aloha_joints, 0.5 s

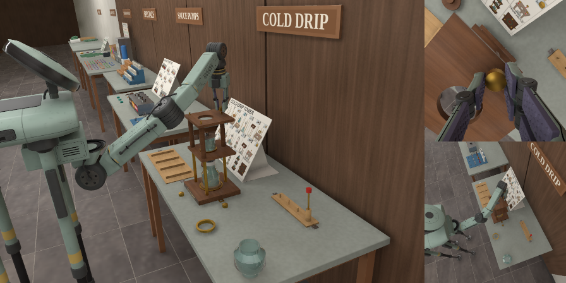R joints 18 121 -79 45 -72 115 -10, 814 102 407, 5 6 -100, 70 -71 -1, 24. Torso joints 600. Base. Camera 212 -1287 854, 34 86 -38, 92 -39 -7
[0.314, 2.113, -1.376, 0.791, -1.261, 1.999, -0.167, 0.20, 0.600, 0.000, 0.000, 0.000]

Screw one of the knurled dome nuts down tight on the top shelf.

[0.308, 2.105, -1.380, 0.787, -1.259, 2.004, -0.166, 0.12, 0.600, 0.000, 0.000, 0.000]
